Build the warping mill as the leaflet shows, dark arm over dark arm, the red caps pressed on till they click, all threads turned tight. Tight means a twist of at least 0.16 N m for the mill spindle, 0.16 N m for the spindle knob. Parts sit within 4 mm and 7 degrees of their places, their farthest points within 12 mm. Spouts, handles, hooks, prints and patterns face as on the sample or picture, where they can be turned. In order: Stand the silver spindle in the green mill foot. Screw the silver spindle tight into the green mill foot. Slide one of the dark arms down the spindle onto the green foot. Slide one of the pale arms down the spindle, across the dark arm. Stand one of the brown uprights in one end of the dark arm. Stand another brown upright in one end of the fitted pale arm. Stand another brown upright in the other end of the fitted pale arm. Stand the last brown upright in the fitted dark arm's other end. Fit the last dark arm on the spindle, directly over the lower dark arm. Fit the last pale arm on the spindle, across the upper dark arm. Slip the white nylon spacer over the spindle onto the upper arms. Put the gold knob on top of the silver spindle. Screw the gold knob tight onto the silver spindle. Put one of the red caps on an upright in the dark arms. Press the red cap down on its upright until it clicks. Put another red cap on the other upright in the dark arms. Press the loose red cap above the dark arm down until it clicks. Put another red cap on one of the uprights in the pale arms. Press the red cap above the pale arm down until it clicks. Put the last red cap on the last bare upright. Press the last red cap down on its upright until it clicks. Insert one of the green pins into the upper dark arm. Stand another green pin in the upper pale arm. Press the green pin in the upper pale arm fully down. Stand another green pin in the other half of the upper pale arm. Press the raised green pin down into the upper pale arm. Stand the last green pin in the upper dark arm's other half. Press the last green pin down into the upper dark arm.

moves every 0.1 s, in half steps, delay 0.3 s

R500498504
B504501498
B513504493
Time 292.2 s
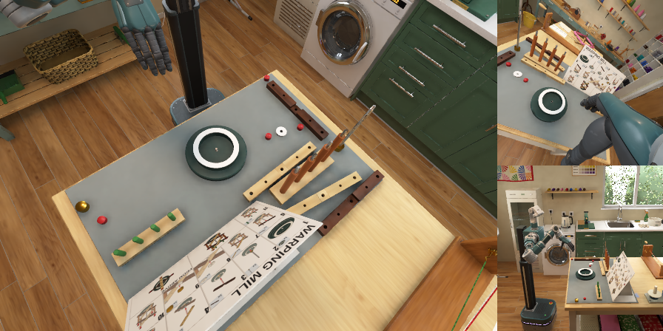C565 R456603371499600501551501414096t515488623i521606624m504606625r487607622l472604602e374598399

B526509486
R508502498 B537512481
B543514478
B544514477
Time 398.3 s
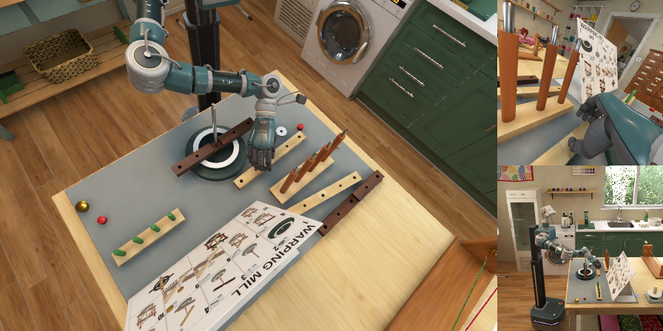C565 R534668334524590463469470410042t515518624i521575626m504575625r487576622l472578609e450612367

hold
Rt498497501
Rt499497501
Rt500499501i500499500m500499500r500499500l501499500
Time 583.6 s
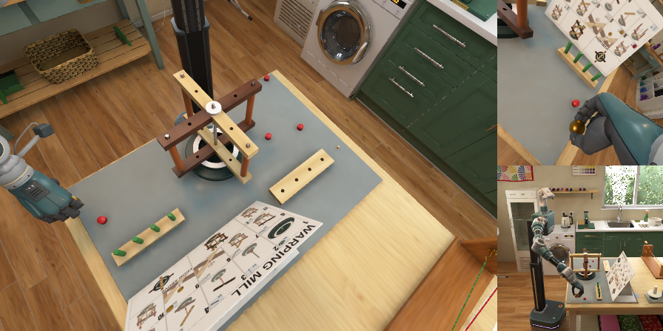C565 R401658295486598511578517440022t516528624i521564625m504566626r488559622l472561610e381569375

R541420526502432500500
R547430530502432500500
R553438534500432500500
R557446538500432500500
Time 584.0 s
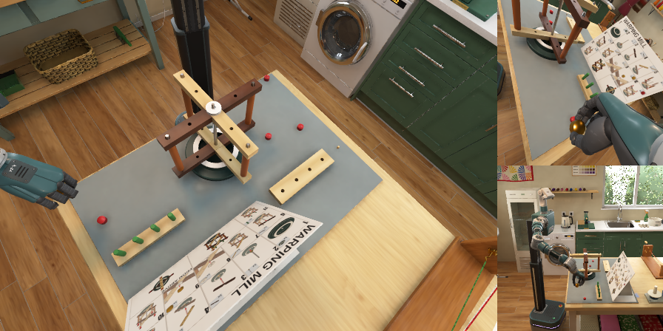C565 R406638298483598502597517485022t516528624i521564625m503566625r488559622l472561610e379561374

R564454540502432500500
R570460541502432502500
R574466543500432502500e529486479
R576470545500432500500e531488479
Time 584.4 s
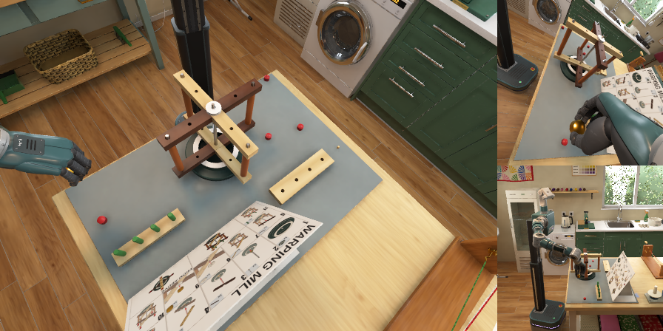C565 R417624304484598493592517534022t516528624i521564625m503566625r488559622l472561610e381557372

R576474547502434500500e535494479
R578476547502434500500e539492476
R578476547500432500500t499515496i500492498m501492497
R576474547500432500500
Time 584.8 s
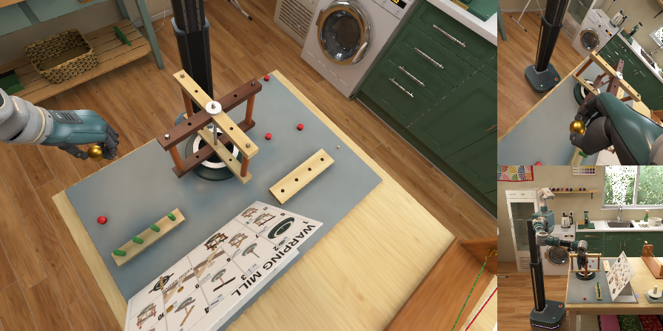C565 R433617312489598486563518576022t516528624i521564625m503566625r488559622l472561610e387555368

R576474547500434500500
R576474545500434500500
R578474545500434500500e559488476
R578476545500434500500e561480478
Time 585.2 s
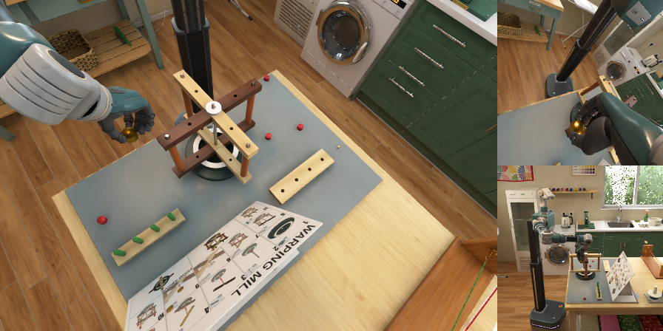C565 R449612322497598483517518597022t516528624i521564625m504566626r488559622l472561610e395553363

R578476545502432502500
R578476545500432502500e571454483
R576476543500434500500e568440489
R574474541500438500500e572446493
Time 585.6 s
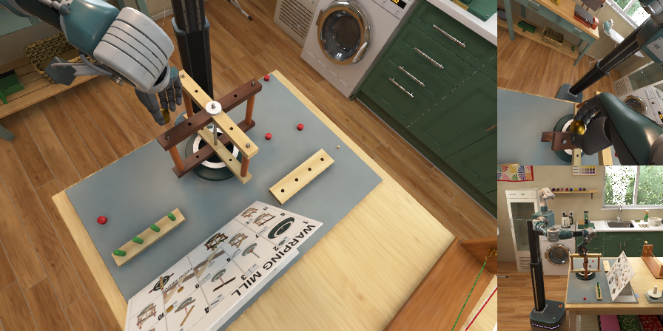C565 R466607331506598483468518593022t515528624i521563625m504566626r488559622l472561610e407550358

R561488538502446500500e562470496
R545504528500460500500
R527522517500476500500
R512532508500490498500
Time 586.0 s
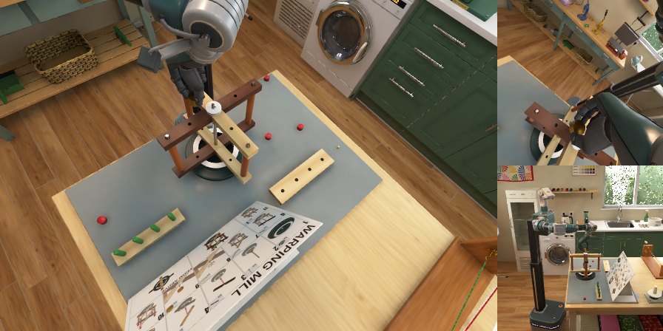C565 R483602340512599488427517566022t515528624i521563625m504566626r488559622l472561610e423540356

R502526504
R500510504
hold
Rt500515496m500491496
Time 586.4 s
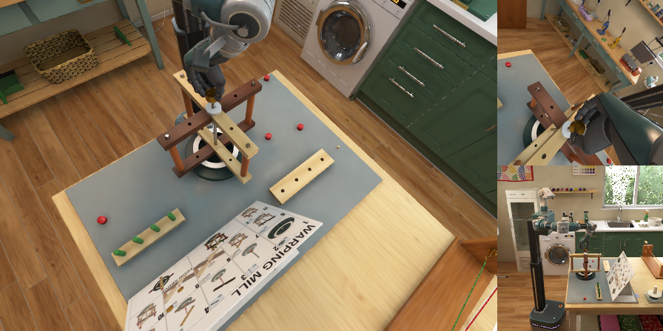C565 R490606344515599492415517550022t515528624i521563625m504566626r488559622l472561610e429540355

hold
hold
R500500502
R500502502
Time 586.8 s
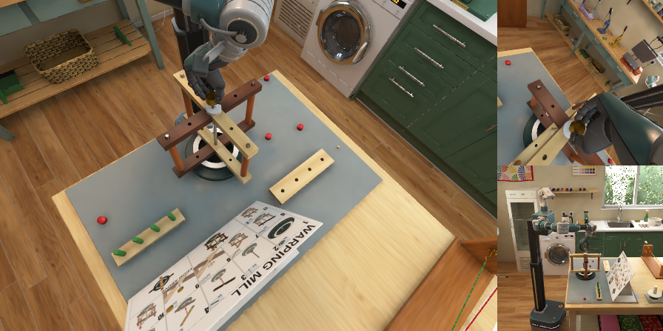C565 R490607344515598492415518550022t515528624i521563625m504565625r488559622l472561610e429541355

hold
hold
R502500502
R502502500
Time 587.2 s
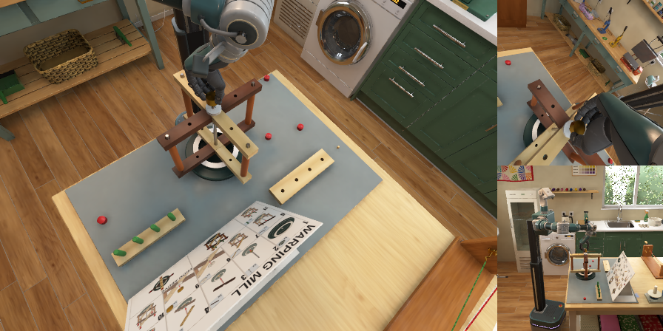C565 R490608343515598492415518550022t515528624i521563625m503565625r488559622l472561610e429541355

R502504502500498502500
R502504504
R502504504
R500506504
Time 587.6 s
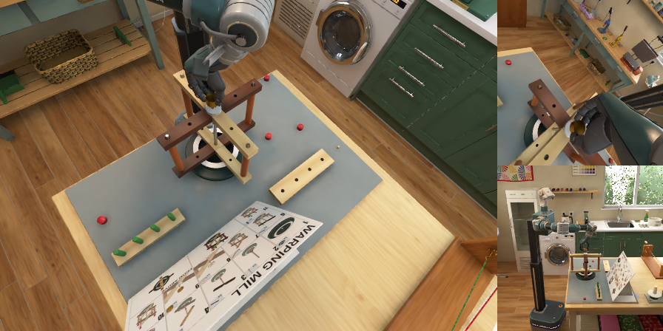C565 R490608343515598492415517550022t515528624i521563625m503565625r488559622l472561610e429542355

R500506504
R500506502
R500504502
R502502504
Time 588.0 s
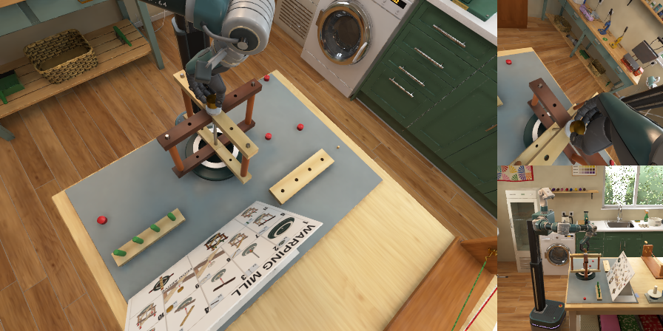C565 R490610343515599492415517549022t515528624i521563625m503565625r488559622l472561610e430542355

R502502504
R500504502
R500502502
hold
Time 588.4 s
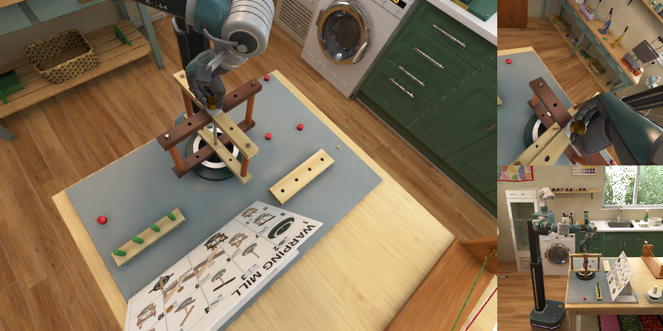C565 R490611343515599492415517549022t515528624i521563625m503565625r488559622l472561610e430543355

hold
R500498504498528500500
R500498506498558500500e490504500
R500500508500584498500
R502500510500600498500e470508501
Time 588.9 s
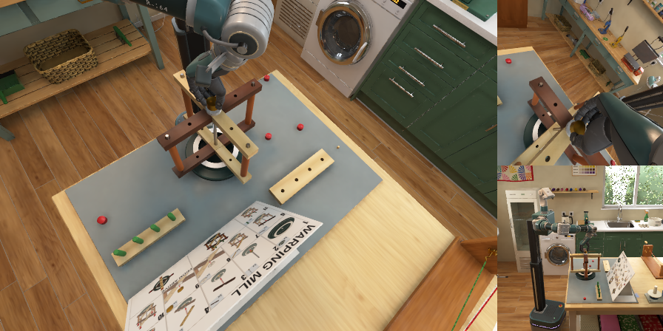C565 R490612343515599492415517549022t515527624i521563625m503565625r488559622l472561610e430543355

R502500510500608500500e460504504
R504498510500608500500e450508506
R504498508500608500500e444508508
R506500508500608500500e438500512
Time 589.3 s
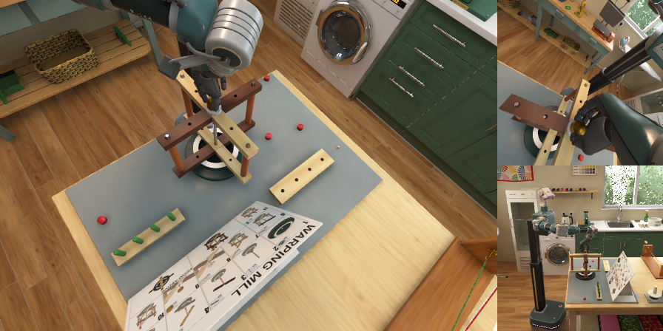C565 R490612344508599485456517588022t515527624i521563625m503565625r488559622l472561610e426545355

R506500508498608500500e441492514
R506498506498610500500t502516495i499494498e441494516
R508498504500610498500
R508500502500608498500e449480520
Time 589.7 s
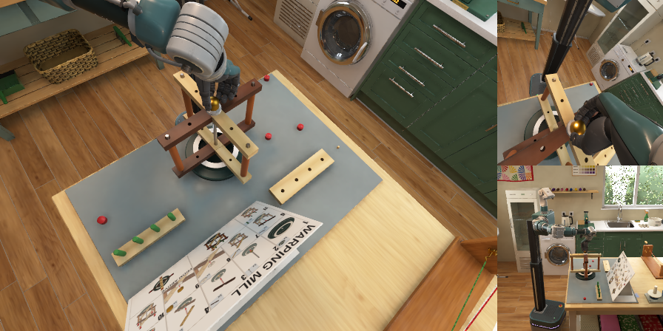C565 R490612345493599484534517593022t515527624i521563625m503565625r488559622l472561610e414545356

R506498502500600500500e465462517
R506498502500594500500
R506498502500590500500
R506498500498588500500t500516496
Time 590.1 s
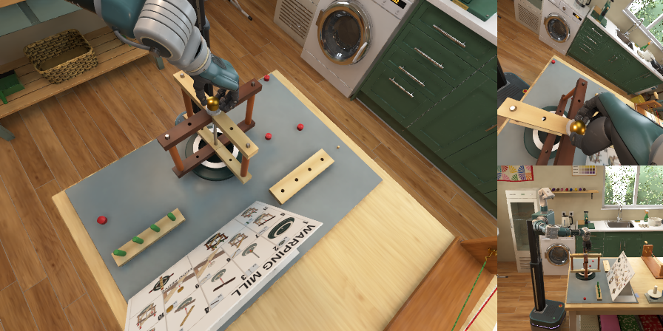C565 R491612345484598494591517539022t516527624i521563625m503565624r488559622l472561610e402542360

R506498500498586500500
R504498500500588500500e504498498
R504498498500590500500
R504498498500596500500
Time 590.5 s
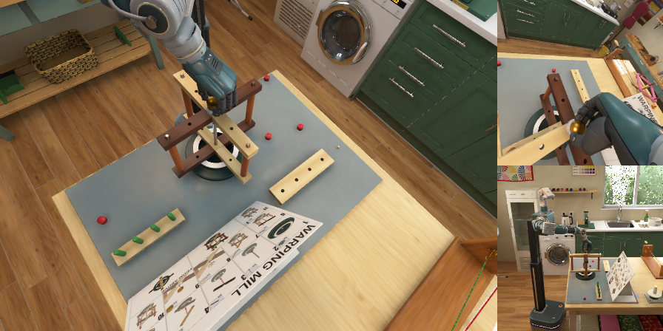C565 R492612345483598505595518473022t516527624i521563625m503565625r488559622l472561610e399535363

R502498498500604500500e543496484
R500498498500610500500
R500498498500610500500e563494484
R498498498500610502500
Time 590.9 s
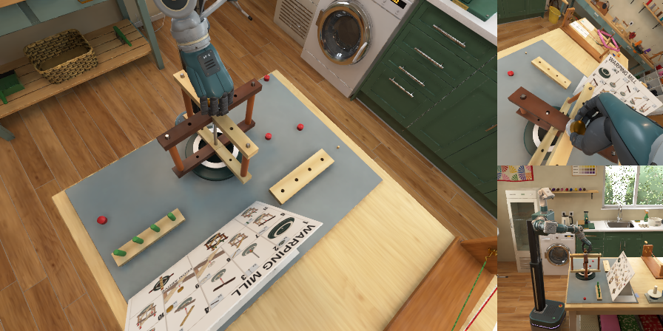C565 R492612345490598515557518420022t515527624i521563625m503565625r488559622l472561610e403535361

R498498498500610502500
R496498500500610502500e564504490
R496498502500610502500
R496498504500600502500
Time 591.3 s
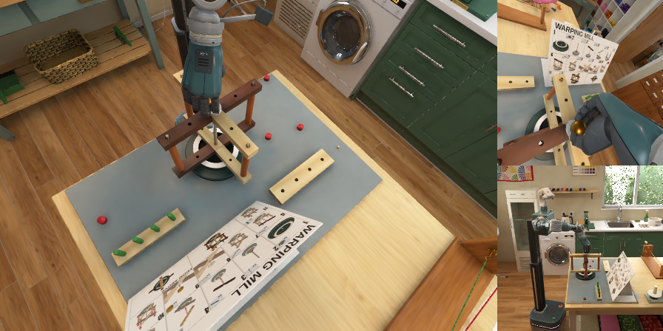C565 R492612344504598518482518403022t515527624i521563625m503565625r488559622l472561610e415534358

R496498504502582500500
R498498504502554500500
hold
hold
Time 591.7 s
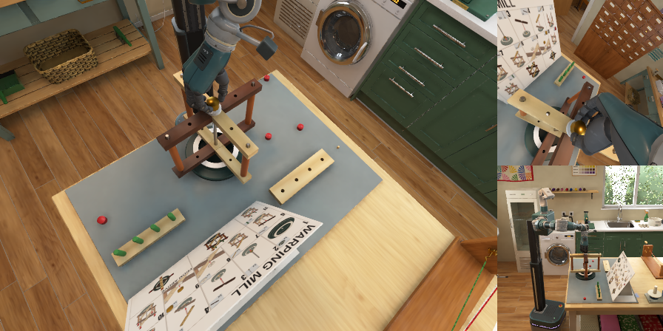C565 R491612343515598509418517445022t514527624i521563625m503565625r488559622l472561610e427536356

Rt502515496
Rt501507498i500497499m501496498
R500500504500502500500t500499500i500501500m500500501
Rm500501500r500501500l500501500
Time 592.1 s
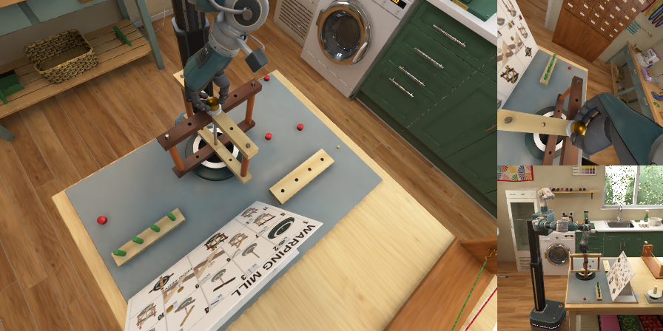C565 R491612343517598506408518466022t514527624i521563625m503565625r488559622l472561610e429537355

Rt500499500i500502500m500502500r500502500l500502500
Rt500498500i500502500m500502500r500503500l500503500
Rt500497500i500503500m500503500r500504500l500504500
Rt500495500i500507500m500506500r500511500l500510500
Rt501496500i500507500m500505500r500512500l500511500
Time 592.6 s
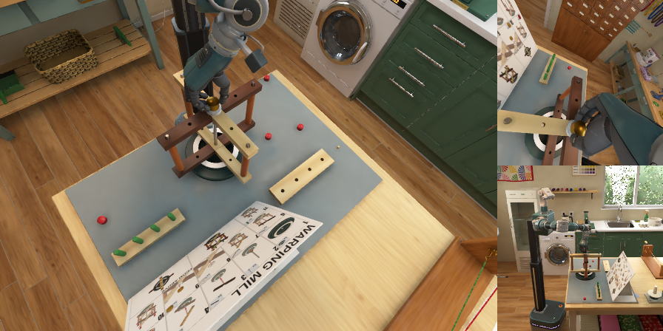C565 R491612343517598506407518466026t514525624i521564625m503567625r488560622l472562610e429538355

R502498504m501503500l501509500
hold
R502498504500482502500e498494500
R502498504500456502500
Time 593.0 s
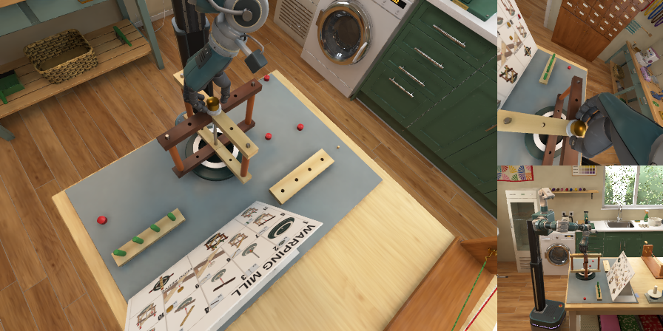C565 R491612343517598506407518466036t514521624i521571625m503573625r488570622l472571610e429538355

R504498504500430500500e478484505
R504500504500410500500
R504498504500398500500
R506498506500394500500e440496508
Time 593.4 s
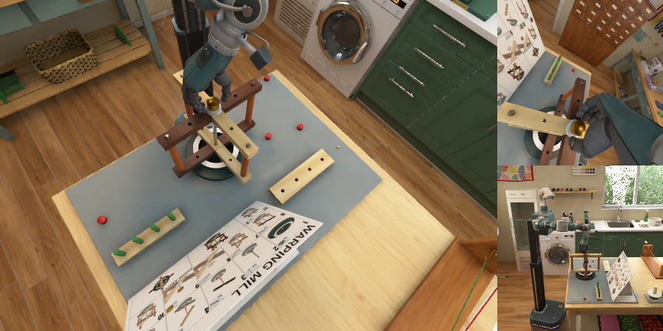C565 R491612343515599508414517453038t515520624i521573625m504573625r488574622l473576610e428536355

R506498506500394500500
R506498506500394500500e435500515
R504500508500394500500
R502500508500394500500e441506518
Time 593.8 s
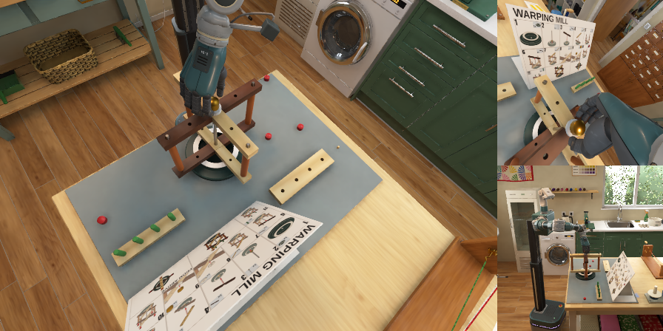C565 R492612344506598517468518407038t515520624i521573625m504573625r488574622l473576610e418534357

R502500508500398500500e447502518
R502498506500402498500e461504516
R500498506500408498500
R500498506500412500500
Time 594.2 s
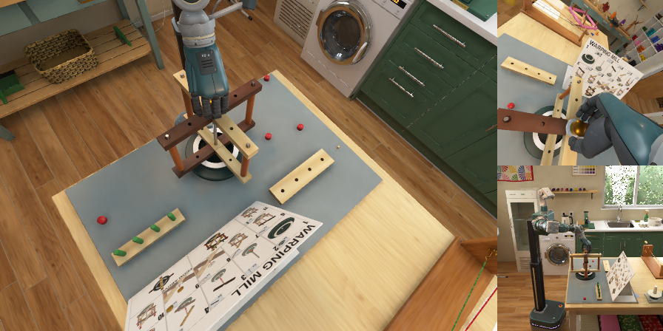C565 R492612345492598516544518412038t515520624i521573625m504573625r488574622l473576610e405535360

R500500506500414500500
R500500506500414500500
R498498506500412500500
R496498506500406500500
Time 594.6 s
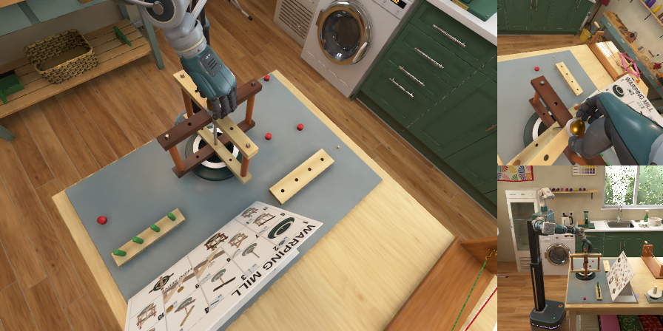C565 R492612345484598507590518461038t515520624i521573625m504573625r488574622l473576610e399536363

R496500506500400500500
R496500504500394500500
R498500502500392500500e551516482
R498500502500392500500
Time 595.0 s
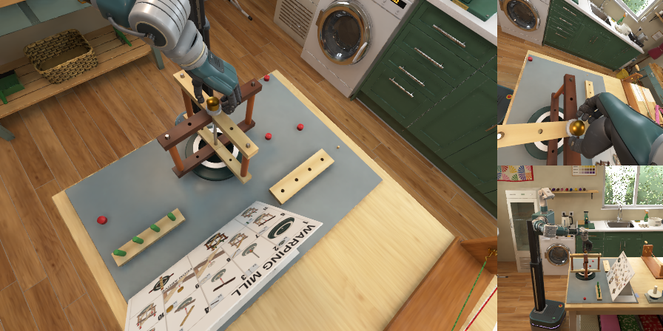C565 R491611345483598496595518525038t515520624i521573625m504573625r488574622l473576610e401542361

R498498502498394500500e563504484
R496498502498394500500
R496500500498394502500e560500490
R498500498498394502500
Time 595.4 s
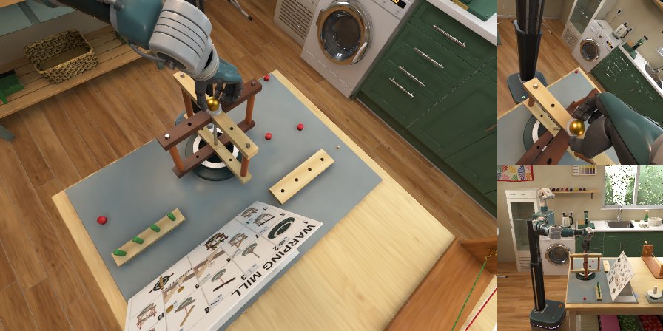C565 R490612345491599486549517586038t515520624i521573625m504573625r488574622l473576610e412546357

R500498498500392502500e548492496
R498500498500400502500
R500500500498418502500
R502498500498444500500e516492499
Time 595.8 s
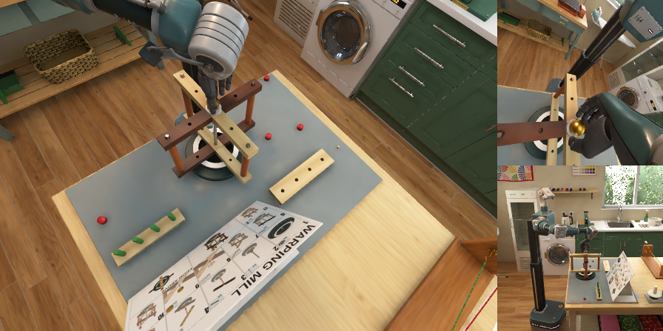C565 R490612344505598483473518595038t515520624i521573625m504573625r488574622l473576610e423546355

R500498502500474500500
hold
hold
R502500502
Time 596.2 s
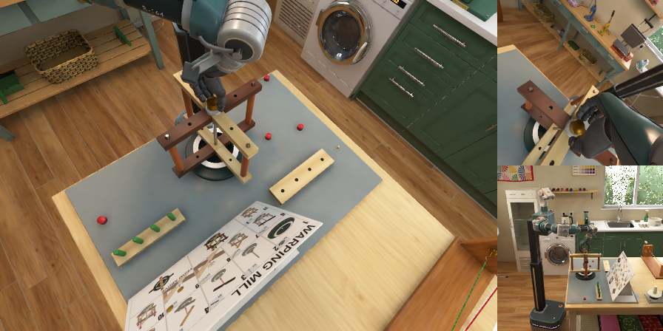C565 R490612343514598489423517562038t515520624i521573625m504573625r488574622l473576610e429545355

Rt500506500i500496500m500495500r500495500l500497500
hold
Rm500495500r500495500
Rt500504500i500496500m500495500r500495500l500497500
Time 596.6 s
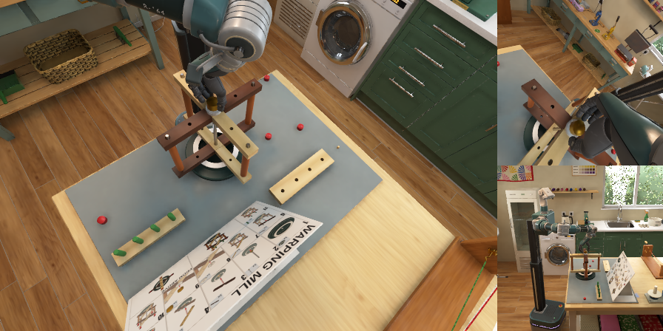C565 R490612343514599490421517559038t515520624i521573625m504573625r488574622l473576610e429544355

Rt500504500m500495500r500495500l500496500
Rt500499500i500496500m500501500r500495500
Ri500496501m500501500r500495500l500496500
Rt500503499i500501500m500498499r500497500l500494500
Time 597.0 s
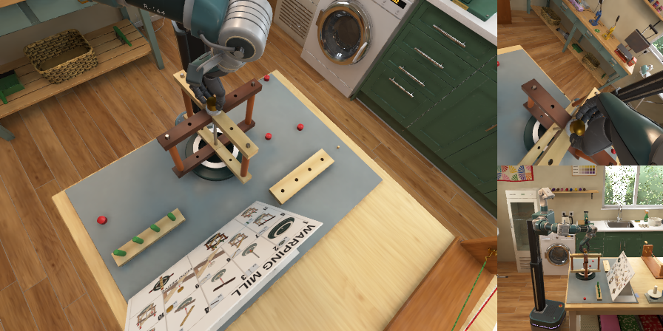C565 R490612343514599490421517560028t515526624i521568625m504568625r488568622l473572610e430544355

Rt501510498i500498499m500496499
Rt501512498i500497498m500495499
R502498504500512500500t500508499m500496499
R500498506500536500500t500508498i500496499
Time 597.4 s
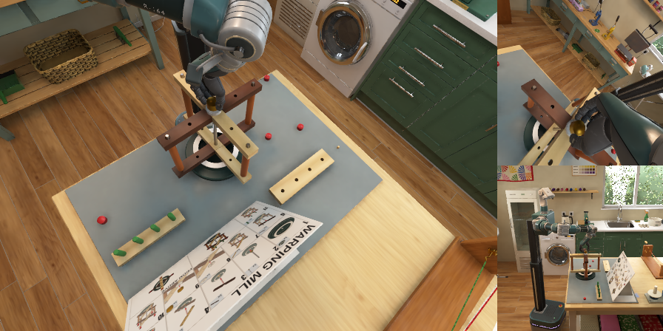C565 R490612343514599490421517560027t515525624i521566626m504568626r488562622l473567610e429544355

R500500508500562500500t500510497i499494499m500495498
R502500508498586500500t501511497e476508501
R502500508498600498500t501512497m500495499e462502503
R504500510500604498500e452502506
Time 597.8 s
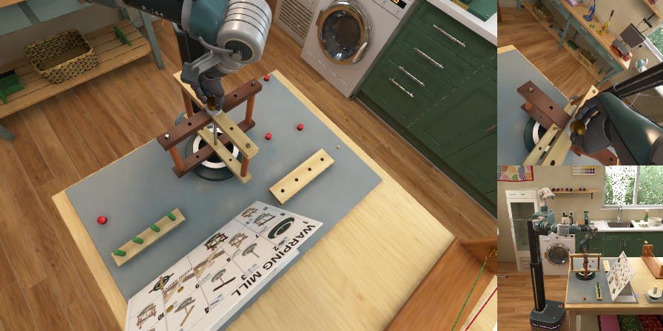C565 R490612343512599488429517569024t515528624i521566625m504567626r488561622l473564610e429545355

R506498508500604498500m501495499e446504508
R508500506500604500500t502515496i500494498m501495498e444504510
R508500506500604500500t501513497e444500512
R508500504500604498500t501512497i500495499e439494516
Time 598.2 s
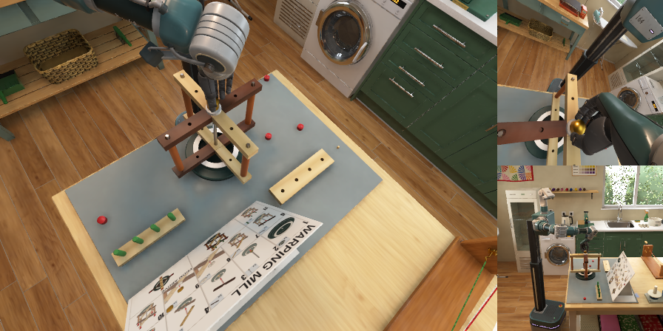C565 R490612344501598482491518598024t515527624i521566625m504566625r488561622l473564610e421546355

R508498504500604498500m500496499
R508498502500604498500
R508500502500602498500t501514496i499494498e457480518
R506498502500596500500t501516495m500495498
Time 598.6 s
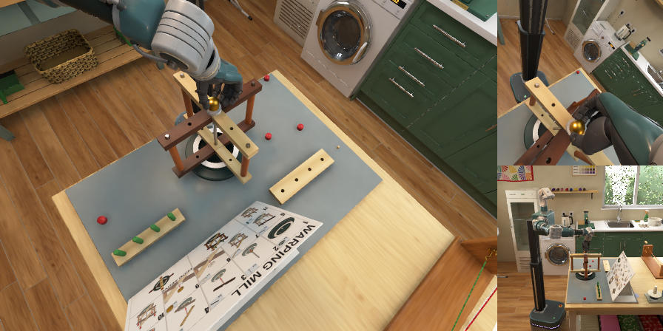C565 R491612345489598487563518576023t515527624i522565625m504566625r488561622l473564610e409545358

R506498500500592500500t501518495i499493498
R506498498500590500500
R506498500498588498500
R506498498498590500500
